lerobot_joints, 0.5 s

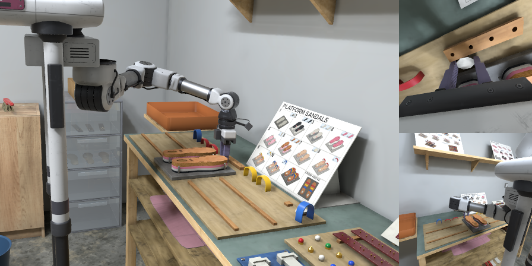R joints -56 96 100 104 85 79 -38, 732 39 24, -1 -1 -100, -17 -99 1, 34. Torso joints 653. Base. Camera 50 -1341 508, 37 90 -25, 93 -37 6
{"j1.pos": -55.8, "j2.pos": 96.2, "j3.pos": 100.2, "j4.pos": 104.2, "j5.pos": 85.5, "j6.pos": 78.9, "j7.pos": -37.8, "grip.pos": 31, "t1.pos": 653.0, "forward.pos": 0.0, "left.pos": 0.0, "turn_left.pos": 0.0}

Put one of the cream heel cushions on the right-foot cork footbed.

{"j1.pos": -56.3, "j2.pos": 97.6, "j3.pos": 98.6, "j4.pos": 104.8, "j5.pos": 84.0, "j6.pos": 80.0, "j7.pos": -37.8, "grip.pos": 27, "t1.pos": 653.1, "forward.pos": -0.2, "left.pos": 0.1, "turn_left.pos": 0.0}
